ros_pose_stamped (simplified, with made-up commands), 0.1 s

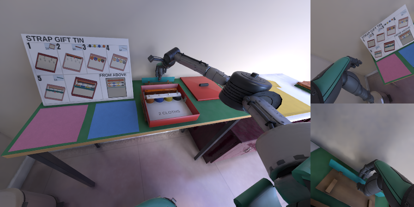R 762 -323 41, 6 -1 -100, 99 -15 6, 16, tips 15 31 124, 24 62 125, 6 63 125, -10 40 66, -21 39 60. L 462 330 349, 0 0 -100, -100 0 0, 96, tips 15 12 123, 21 -106 124, 4 -106 125, -13 -107 122, -28 -104 102. Base. Head -22 30. Camera 190 -34 397, 65 -33 -68, -37 -93 9
right_pose: {position: {x: 0.7624, y: -0.3233, z: 0.0406}, orientation: {x: 0.758, y: 0.652, z: 0.020, w: 0.022}}
right_gripper: {position: 0.0157}
right_thumb: {thumb_x: 0.0154, thumb_y: 0.0315, thumb_z: 0.1239}
right_index: {index_x: 0.0239, index_y: 0.0618, index_z: 0.1254}
right_middle: {middle_x: 0.0064, middle_y: 0.0626, middle_z: 0.1249}
right_ring: {ring_x: -0.0098, ring_y: 0.0402, ring_z: 0.0664}
right_little: {little_x: -0.0208, little_y: 0.0395, little_z: 0.0599}
left_pose: {position: {x: 0.4616, y: 0.3303, z: 0.3491}, orientation: {x: -0.707, y: 0.707, z: -0.001, w: 0.001}}
left_gripper: {position: 0.0960}
left_thumb: {thumb_x: 0.0150, thumb_y: 0.0120, thumb_z: 0.1231}
left_index: {index_x: 0.0211, index_y: -0.1057, index_z: 0.1242}
left_middle: {middle_x: 0.0040, middle_y: -0.1062, middle_z: 0.1253}
left_ring: {ring_x: -0.0125, ring_y: -0.1069, ring_z: 0.1215}
left_little: {little_x: -0.0281, little_y: -0.1044, little_z: 0.1022}
base: {forward: 0.0000, left: 0.0000, turn_left: 0.000}
head: {pan: -0.388, tilt: 0.530}

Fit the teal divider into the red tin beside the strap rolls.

right_pose: {position: {x: 0.7624, y: -0.3233, z: 0.0408}, orientation: {x: 0.758, y: 0.652, z: 0.020, w: 0.022}}
right_gripper: {position: 0.0086}
right_thumb: {thumb_x: 0.0154, thumb_y: 0.0344, thumb_z: 0.1239}
right_index: {index_x: 0.0239, index_y: 0.0566, index_z: 0.1254}
right_middle: {middle_x: 0.0064, middle_y: 0.0586, middle_z: 0.1249}
right_ring: {ring_x: -0.0099, ring_y: 0.0401, ring_z: 0.0667}
right_little: {little_x: -0.0206, little_y: 0.0395, little_z: 0.0600}
left_pose: {position: {x: 0.4616, y: 0.3304, z: 0.3490}, orientation: {x: -0.707, y: 0.707, z: -0.001, w: 0.000}}
base: {forward: 0.0000, left: 0.0001, turn_left: 0.000}
